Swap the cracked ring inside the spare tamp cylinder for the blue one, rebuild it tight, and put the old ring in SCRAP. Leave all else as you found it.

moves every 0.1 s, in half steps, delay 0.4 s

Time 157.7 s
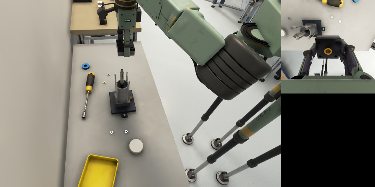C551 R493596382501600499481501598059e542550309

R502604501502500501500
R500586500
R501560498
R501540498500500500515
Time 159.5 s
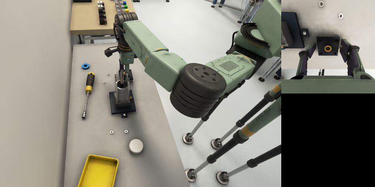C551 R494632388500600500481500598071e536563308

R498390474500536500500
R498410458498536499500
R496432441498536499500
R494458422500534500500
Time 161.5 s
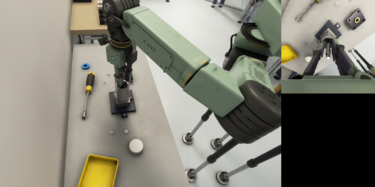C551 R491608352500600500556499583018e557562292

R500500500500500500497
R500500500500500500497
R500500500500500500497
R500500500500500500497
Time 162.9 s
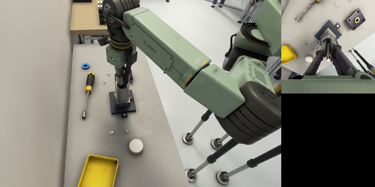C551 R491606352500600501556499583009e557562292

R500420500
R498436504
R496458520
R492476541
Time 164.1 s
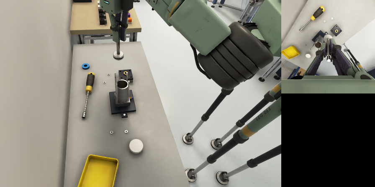C551 R485579380501600500556499583009e541544314

R487600566
R491612550
R493606530
R495588513
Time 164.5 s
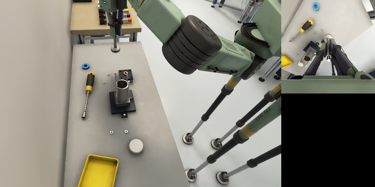C551 R481591400501600500556500583009e530550325

R498562504
R500542500500500500512
R500520500
hold
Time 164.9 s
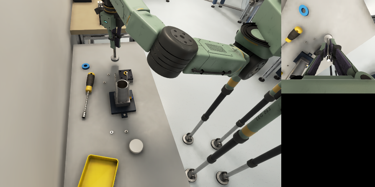C551 R479614410500600500556500583009e522559330

hold
hold
hold
R501478498
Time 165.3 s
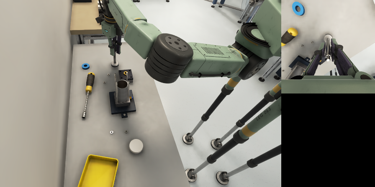C551 R479621410500600500556500583020e521564330

R501452498
R500428500
R498420499500498500540
R502432496500492500500
R504448488500484500500
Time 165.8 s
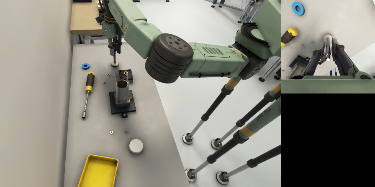C551 R479618410500600500556500583022e522561330

R508460464500476500500
R514466437500468500500
R520476413500464500500
R527484396498464499500
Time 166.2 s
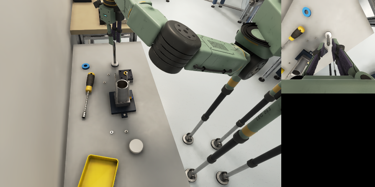C551 R479603409500600500552500585028e524554331

R529490388498464499500
R528494385501464498500
R527498387501464498500e571506427
R527502387499462497500e572508434
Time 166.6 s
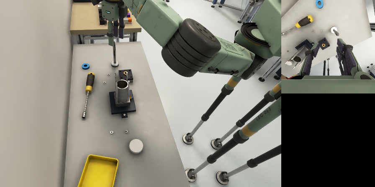C551 R482596397499600501533500594058e531551322

R525504400499462497500
R521508418498464499500
R512516448498470499500
R505524473498476499500
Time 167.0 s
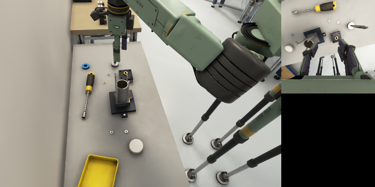C551 R489595369499600501503499600062e551550301

R501542489498486499500
R502560496
R500570500
R500570500
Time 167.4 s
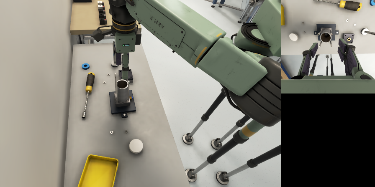C551 R493597354499600500480499598062e560551295

R500556500
R500536500502500501481
R500518500
hold
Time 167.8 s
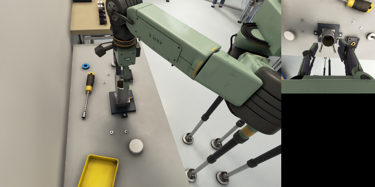C551 R493611353500600500474500597062e560556292

R500500500
hold
hold
R502484501500500500494
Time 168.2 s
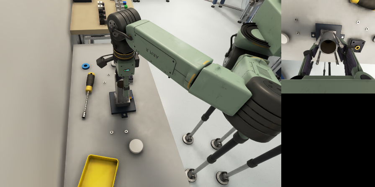C551 R493617353500600500474500597055e559558291

R500462500
R500434500
R500410500
R500396500
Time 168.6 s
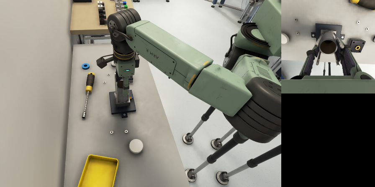C551 R493617353500600500474500597047e560558291

R500394500
R500410500
R501436498
R512460486e509492500
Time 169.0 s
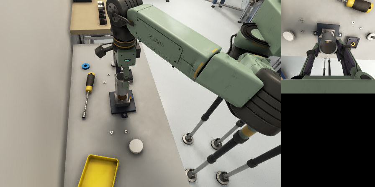C551 R493601353499600501474499597047e561550294

R525476470e518514483
R544496449e542526464
R559510429
R563532425
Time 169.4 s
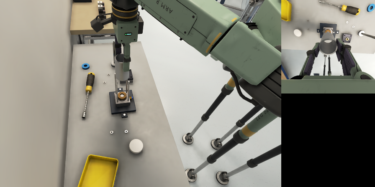C551 R494584353500600501474499597047e563545297

R559556434
R547580446
R538600455
R526608469
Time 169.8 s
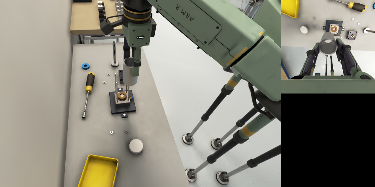C551 R504584340499600501474499597047e576552287

R518612480
R510602490
R505580496
R503558499
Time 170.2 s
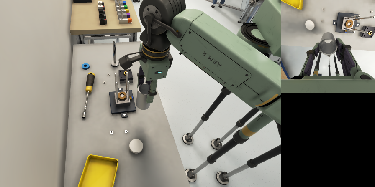C551 R514603329500600501474499597047e588564280

R500538500500500500515
hold
R500504500
hold
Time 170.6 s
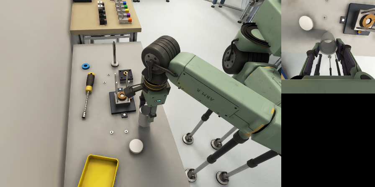C551 R516622327500600500474500597047e591572278

hold
hold
hold
hold
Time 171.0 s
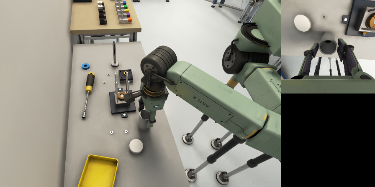C551 R516627327500600500474500597061e591574277

R500476500
R499450502500502500476
R498424504500516500500
R494408506500534500500e488452514
R483404518500548500500e475438521
R472414530500558500500e455452521
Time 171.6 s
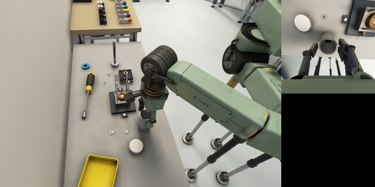C551 R516623327500600500474500597062e591571278

R457432545498562499500
R447456556500560500500
R439476567500562500500
R438494569500562500500
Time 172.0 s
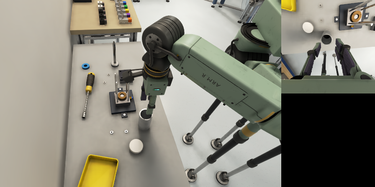C551 R513604330500600500502500600038e585561282

R453508554500560500500
R468520535499556502500e465496518
R484536516501536503500e494494506
R497550505
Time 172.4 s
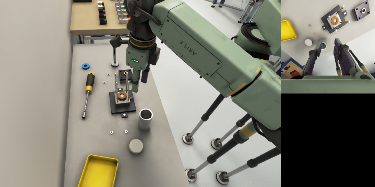C551 R501595342500600500547500588038e566559288

R501568498
R501578498500500500500
R500582500
R500580500
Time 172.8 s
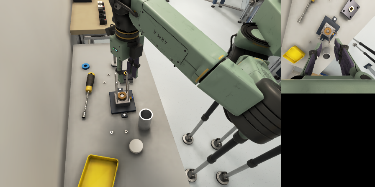C551 R496601349500600500573500568038e561560290

R500562500
R502546501
R500524500
hold
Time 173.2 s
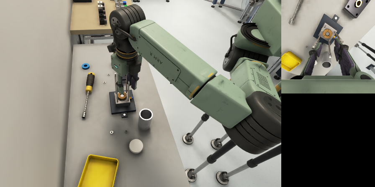C551 R496618349501600500573500568038e561568287

hold
hold
R496502503
R494506506
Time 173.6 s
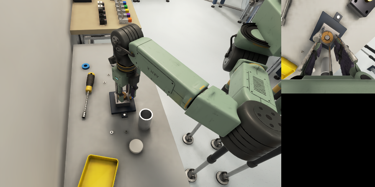C551 R496626349500600500573500568038e561571287

R495510504
R497510501
R499508502
R499504502
hold
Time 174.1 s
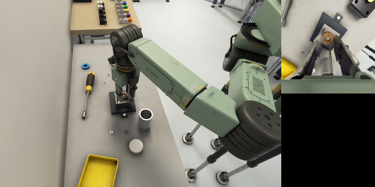C551 R495627350500600500573500568038e560572287

R499502502500500500489
hold
hold
hold
hold
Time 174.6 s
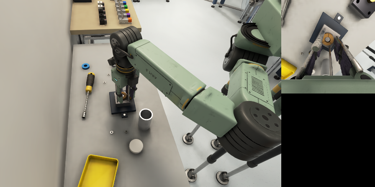C551 R495628350500600500573500569038e560572287

hold
R497502501502500501496
hold
hold
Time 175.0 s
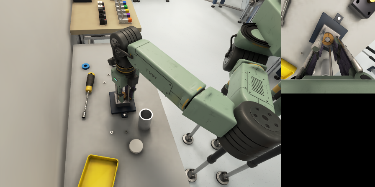C551 R495628350500600500573500569029e560572287

R499498502
R499494502
R497490501
R497484501
